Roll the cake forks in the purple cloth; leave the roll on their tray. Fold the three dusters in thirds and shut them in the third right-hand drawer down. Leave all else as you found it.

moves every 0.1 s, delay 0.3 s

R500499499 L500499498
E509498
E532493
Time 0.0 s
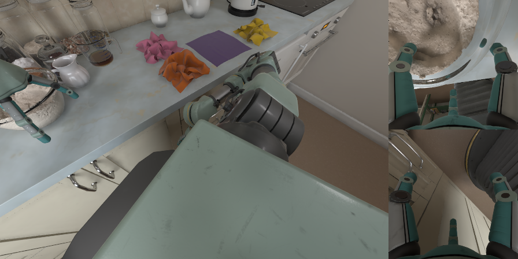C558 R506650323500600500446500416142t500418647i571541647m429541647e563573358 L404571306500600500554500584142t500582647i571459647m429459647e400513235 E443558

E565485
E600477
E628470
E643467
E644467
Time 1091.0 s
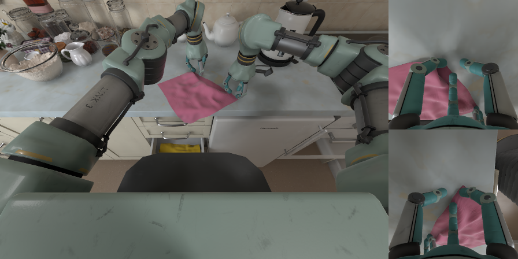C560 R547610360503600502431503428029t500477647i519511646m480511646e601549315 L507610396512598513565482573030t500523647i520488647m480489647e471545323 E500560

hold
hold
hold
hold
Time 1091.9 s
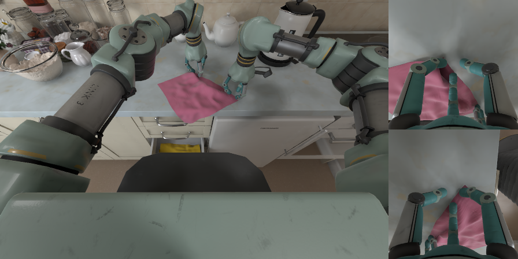C560 R547610360503600502431504428029t500477647i519511646m480511646e601550315 L507610395512598513565482574030t500523647i520488647m480489647e469544324 E500560

L498501496i501500500m499500500
Ri502501501 L498501495
Rm499501501 L498502494499499501500
L497502491498499502500
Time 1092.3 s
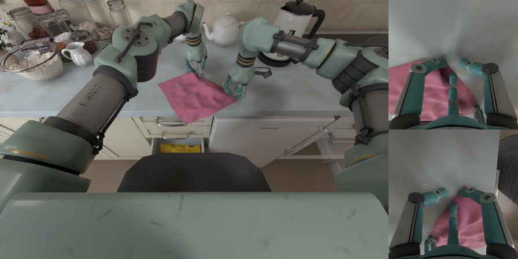C560 R547611360503600503431504428029t500477647i519511646m481511646e601550315 L507610396512598513565482574029t500523647i519489646m481489646e470545324 E500560

L497502488497498502500m498498501
R500501499i502502502 L496502486497498503500i501498501
L495502486496498503500
Rm498502502 L495502486496498503500i501497501m498497502
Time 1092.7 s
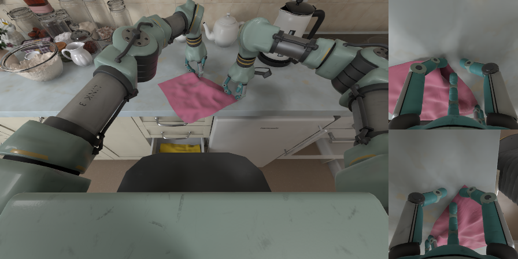C560 R547611360502600502431503428029t500477647i519511646m481511646e601550315 L507611394510599512565485575028t500523647i520490646m481490646e469545324 E500560

R499502498 L495502486496498503500m497497502
L495503485496498503500i501497502m497496502
R499502498m498501501 L494503486496498503500i501497502
L495502487496499503500
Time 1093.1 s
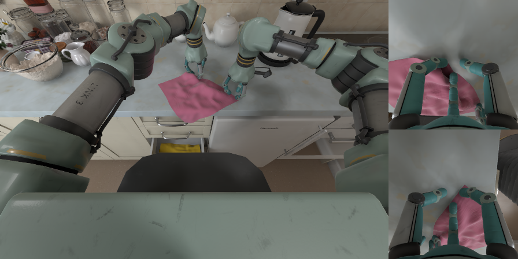C560 R547611360503600502431503428029t500477647i519511646m481511647e601550315 L506611391507599508564489576028t500523647i520490646m481490646e467543324 E500560

R499501498 L496502489i502496502m496496502
Ri503502501 L497503491498500502500
hold
Rm497502501 Li503496501
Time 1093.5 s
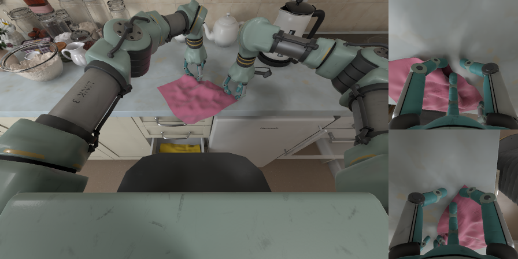C560 R547611360503600503431504428029t500477647i519511646m481511647e601550315 L505611387503600504562495578028t500523647i519490646m481489646e466542325 E500560

hold
Li503496501
Lm496497502
Rm498502501
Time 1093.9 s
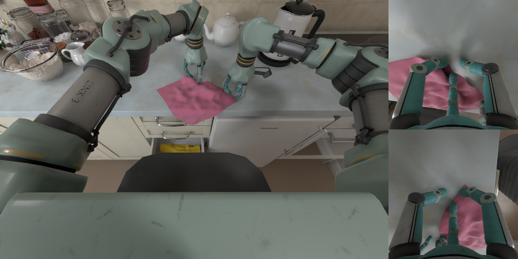C560 R547611360503600503431504428030t500477647i520512647m480511647e601550315 L505611386502600503562496578030t500523647i520488646m480488646e466541325 E500560

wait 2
Rt500505500i497498501m504498500 Lt500495500i497502501m503501501
Ri496498500 L498502497i497503500m504502500
Rt500505500i495498500m505498500 Lt500495500i496503500m504502500
Rt500505500i495497500m505498500 Lt500495500i496503500m504503500
Rt500505500i496498500m504498500 Lt500495500i496502500m504502500
Rt500505500i496498500m504498500 Lt500495500i496502500
